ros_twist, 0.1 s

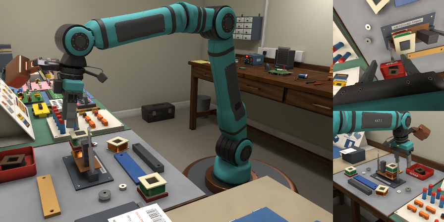R 811 -116 123, 17 -5 -98, 29 96 0, 66. Base. Camera 1139 605 390, -68 -67 -31, -70 71 1

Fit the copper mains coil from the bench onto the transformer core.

twist: {linear: {x: -0.217, y: 0.052, z: -0.015}, angular: {x: 0.01, y: -0.02, z: -1.29}}
gripper: {position: 0.066}
cmd_vel: {linear: {x: 0.000, y: 0.000}, angular: {z: 0.00}}
